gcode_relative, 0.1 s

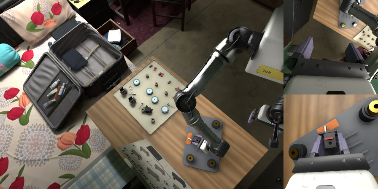R 444 -226 38, -6 -71 -70, -100 10 -1, 39. L 369 -18 465, 0 0 -100, 0 -100 0, 94. Base. Camera 753 -222 1299, -31 -33 -89, -48 87 -15

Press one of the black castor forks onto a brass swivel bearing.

T1 G91 G1 X0.0 Y0.0 Z0.0 A0.0 B0.0 C0.0 S0.2
